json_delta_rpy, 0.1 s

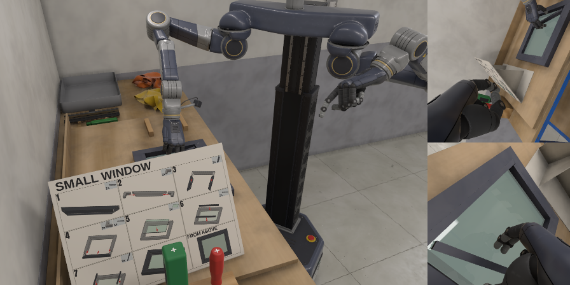R 440 -263 53, 0 -32 -95, 59 77 -26, 56, tips 15 11 125, 24 82 125, 7 82 126, -10 40 66, -21 39 59. L 400 302 330, 42 8 -90, -47 87 -14, 0, tips 33 -78 95, 29 -110 121, 6 -40 64, -10 -38 58, -22 -37 54. Base. Camera 1279 430 749, -73 -45 -51, -52 85 -1

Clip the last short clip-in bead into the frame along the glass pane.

{"right": {"position": {"x": -6.9, "y": -7.8, "z": 0.3}, "rotation": {"roll": -0.3, "pitch": 0.6, "yaw": -0.5}}, "left": {"position": {"x": -0.1, "y": 0.4, "z": -0.1}}}
